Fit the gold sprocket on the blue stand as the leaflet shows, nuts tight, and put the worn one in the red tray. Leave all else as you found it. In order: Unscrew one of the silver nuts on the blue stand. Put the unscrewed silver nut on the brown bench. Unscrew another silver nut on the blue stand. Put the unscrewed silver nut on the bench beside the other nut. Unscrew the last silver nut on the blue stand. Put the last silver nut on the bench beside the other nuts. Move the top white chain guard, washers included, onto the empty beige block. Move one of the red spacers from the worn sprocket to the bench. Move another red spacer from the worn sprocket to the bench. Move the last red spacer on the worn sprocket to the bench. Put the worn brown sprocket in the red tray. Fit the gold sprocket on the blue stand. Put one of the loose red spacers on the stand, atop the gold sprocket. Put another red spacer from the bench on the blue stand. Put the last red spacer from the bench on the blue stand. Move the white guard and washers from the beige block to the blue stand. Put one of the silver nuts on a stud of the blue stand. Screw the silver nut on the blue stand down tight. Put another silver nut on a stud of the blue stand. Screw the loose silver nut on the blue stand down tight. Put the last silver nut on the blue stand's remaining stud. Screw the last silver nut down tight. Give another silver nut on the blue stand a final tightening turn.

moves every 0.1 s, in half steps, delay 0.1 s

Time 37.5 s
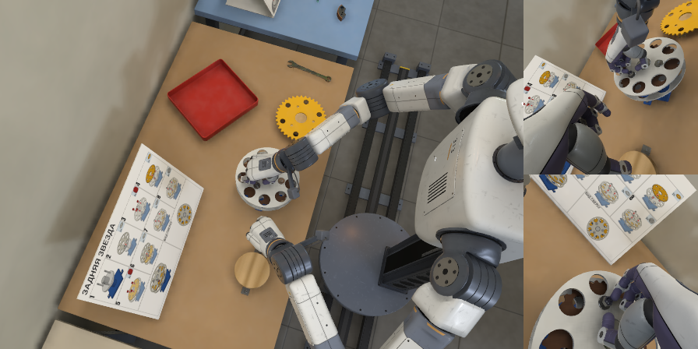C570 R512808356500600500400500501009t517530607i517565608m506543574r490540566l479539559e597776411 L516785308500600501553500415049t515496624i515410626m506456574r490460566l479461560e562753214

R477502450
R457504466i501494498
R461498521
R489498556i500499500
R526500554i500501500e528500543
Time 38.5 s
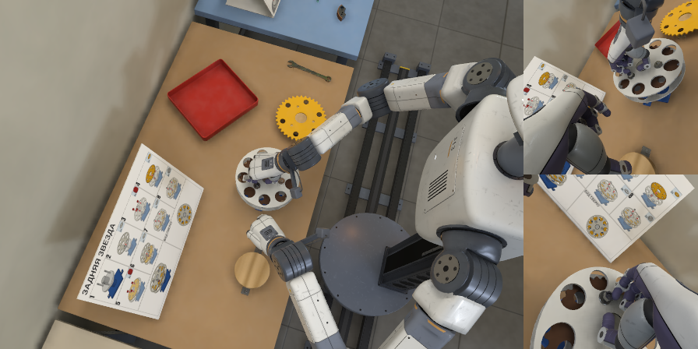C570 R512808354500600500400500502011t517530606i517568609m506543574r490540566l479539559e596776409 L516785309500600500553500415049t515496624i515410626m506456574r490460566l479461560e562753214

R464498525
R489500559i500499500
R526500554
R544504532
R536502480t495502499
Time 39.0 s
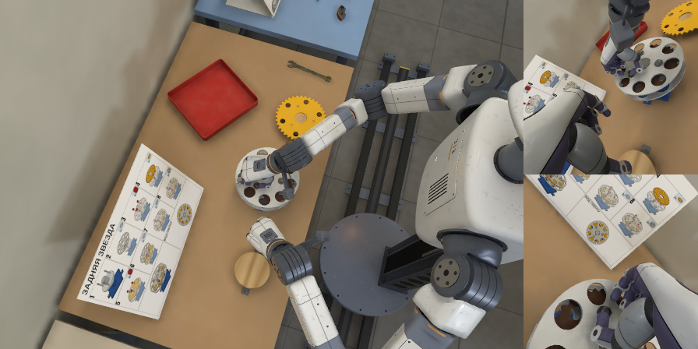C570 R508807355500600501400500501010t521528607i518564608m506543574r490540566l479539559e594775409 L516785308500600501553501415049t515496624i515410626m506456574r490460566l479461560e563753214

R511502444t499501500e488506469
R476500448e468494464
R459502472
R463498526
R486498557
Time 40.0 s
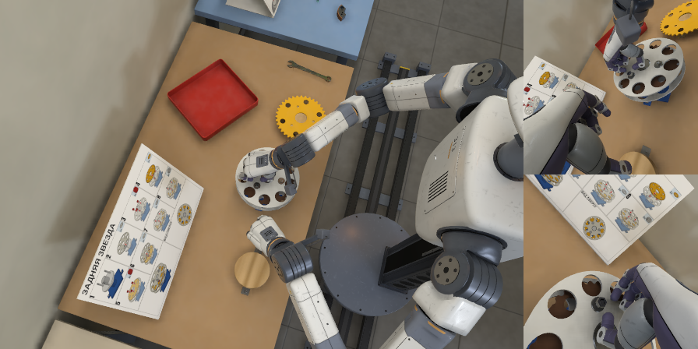C570 R509808355500600500400500501009t517530606i518564608m506543574r490540566l479539559e595775409 L516785309500600500553500415049t515496624i515410626m506456574r490460566l479461560e562753214

Rt501500500
hold
hold
hold
R501500498
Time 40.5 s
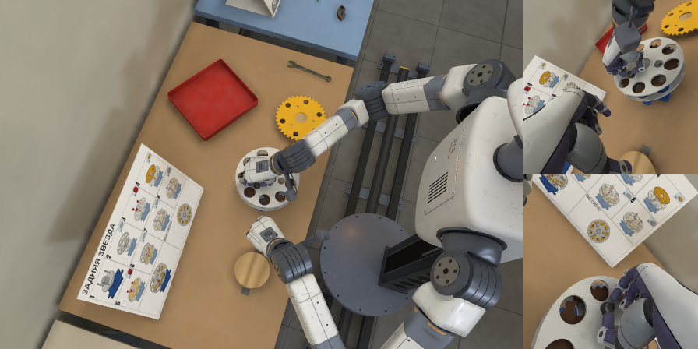C570 R509808353500600500400500501009t518530606i518564608m506543574r490540566l479539559e594775408 L516785308500600500553500415049t515496624i515410626m506456574r490460566l479461560e562753214

R501500498500506500500
R503502499500532500500
R503504499500562500500e495516447
R502506497500578500500
R502504497502578501500t500505500i501495500
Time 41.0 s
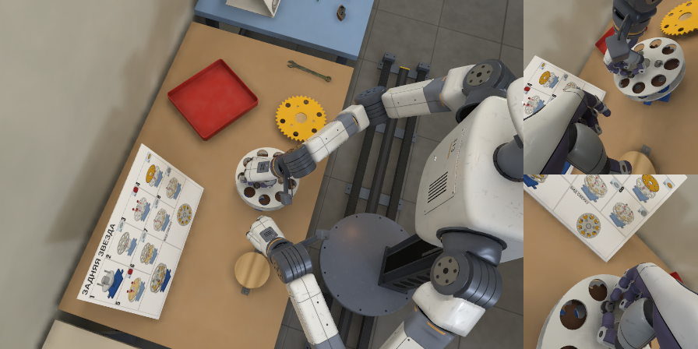C570 R509808353500600500402500522009t518530606i518564608m506543574r490540566l479539559e594777403 L516785308500600500553500415049t515496624i515410626m506456574r490460566l479461560e562753214

R502502497502552501500
Ri501495500
Ri499500500
Rt500498500i500498499
Rt500500499i500496498m500500499r500500499l500500499
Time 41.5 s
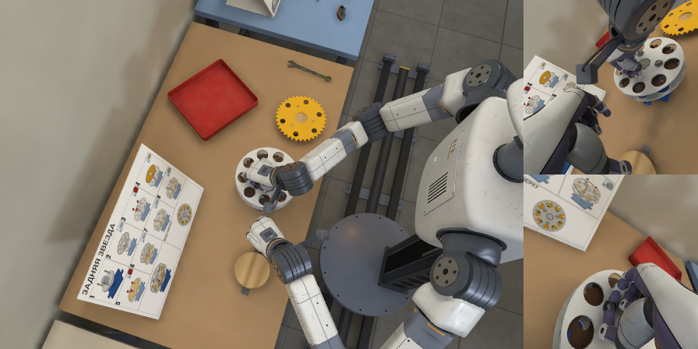C570 R509809353500600500417500556002t518534607i518560608m506543574r490540566l479539559e592779392 L516785308500600501553500415049t515496624i515410626m506456574r490460566l479461560e562753214

Rt500503498i501494497m500500497r500500497l500500497
Rt500504497i501494497
R500500500500494500500t500505498i501493497m500500497r500500497l501500497
R500500500500462500500m500500497r500500497
R500500500500426500500m500500497l501501498e510488575
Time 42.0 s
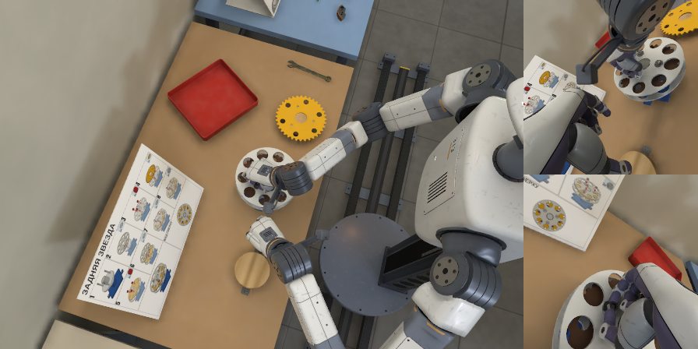C570 R509809353500600500416500555001t517534605i518558607m507543571r490540563l479539556e592779392 L516785308500600501553500415049t515496624i515410626m506456574r490460566l479461560e562753214

R499500502500406500500t501505498m500500497r500500497l500500498
R497500501498402499500m500500497l500500498
R498498499498402499500m500500497r500501497l500500498
R498498499497402501500
R498498499497400501500m500501498r500501498l500501499
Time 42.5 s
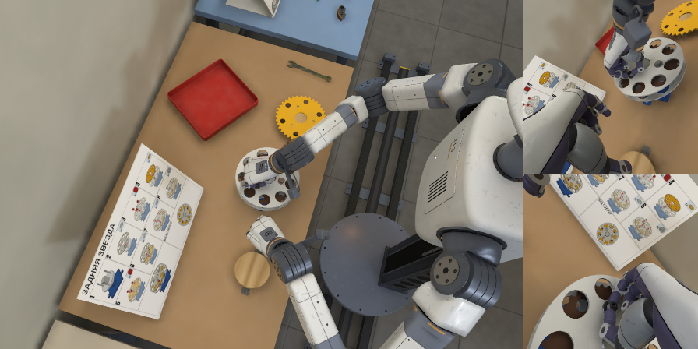C570 R509809353501600501402501481001t517535606i518558607m507544566r490540559l479540553e594773412 L516785308500600500553500415049t515496624i515410626m506456574r490460566l479461560e563753214

R498498499497406501500
R498496499497442501500
R498496499497476501500m500501499r499501499l500501499
R500496500
R500494500500500500500
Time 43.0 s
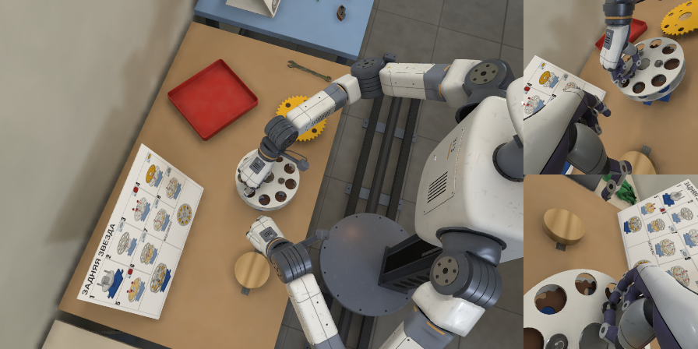C570 R509808352500600500431500428002t517534606i518558607m507545564r490541557l478541552e589764420 L516785308500600500553500415049t515496624i515410626m506456574r490460566l479461560e563753214

Rt501505498r500502499
hold
hold
hold
hold
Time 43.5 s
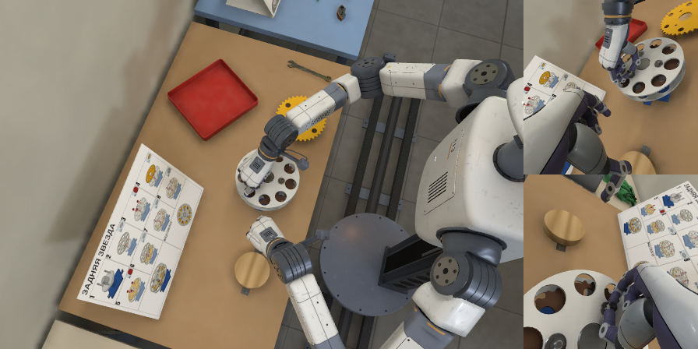C570 R509808352500600500431500428002t518534606i518557607m507545563r490543556l478541551e589764420 L516785308500600501553500415049t515496624i515410626m506456574r490460566l479461560e562753214

R501500503
hold
hold
hold
R500492500
R499482502
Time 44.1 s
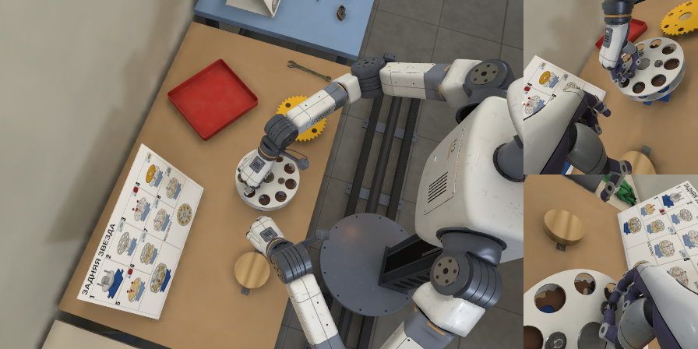C570 R509808353500600500431500428002t518534606i518558607m507545563r490543556l478541551e589764421 L516785308500600501553500415049t515496624i515410626m506456574r490460566l479461560e563753214

R499468509500504500500
R499460521500508500500
R497470554500526500500
R495488588500544500500
R494500609500554500500e543498545
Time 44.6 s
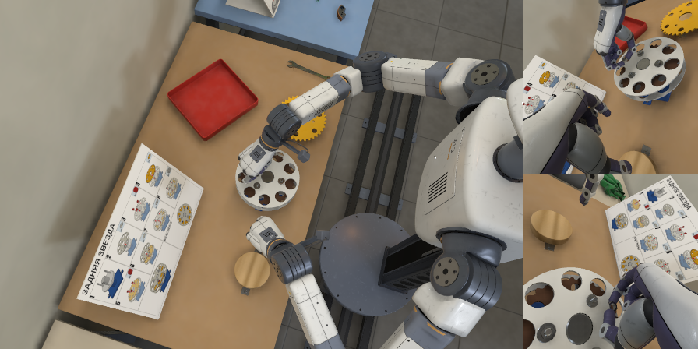C570 R508800363500600500419500441002t518534606i518557607m507545563r490543556l478541551e593762427 L516785308500600501553500415049t515496624i515410626m506456574r490460566l479461560e563753214

R493502611500556500500
R492500612500558500500
R493504611501558498500
R492514608501556498500
R494536597500548500500
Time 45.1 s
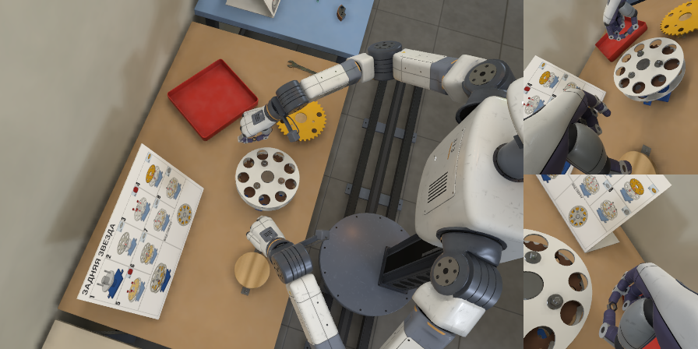C570 R506801389500600500401500483002t518534606i518557607m507545563r490543556l478541551e601762434 L516785308500600501553500415049t515496624i515410626m506456574r490460566l479461560e563753214

R495568570502530501500
R497594536
R498610511
R500606500500500500500
R501590498e502520478
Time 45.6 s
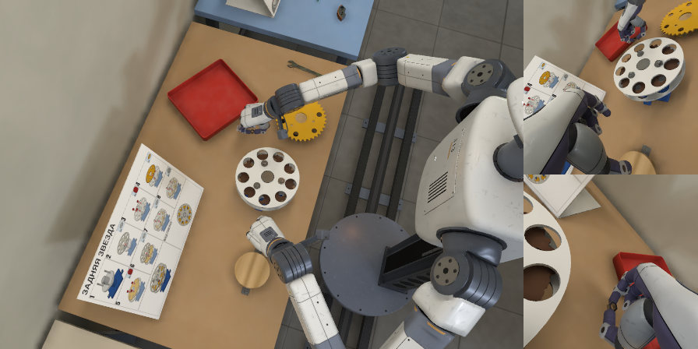C570 R505821402501600500400501501002t518534606i518557607m507545563r490543556l478541551e607767432 L516785308500600500553500415049t515496624i515410626m506456574r490460566l479461560e562753214

R501570498
R500546500
R501532498t501504498i501496498
R500516500t500501499i500499499
Rt500499500i500501500
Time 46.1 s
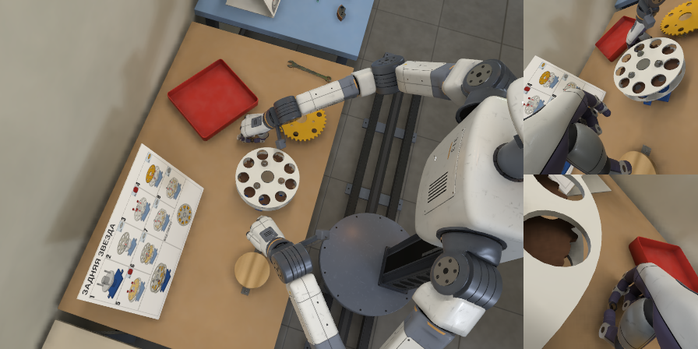C570 R505835401500600500400500501002t518534606i518558608m507545563r490543556l478541551e607771428 L516785308500600500553500415049t515496624i515410626m506456574r490460566l479461560e563753214

Rt500496500i500503500
Rt500495500i500504500
hold
Rt500499500
hold
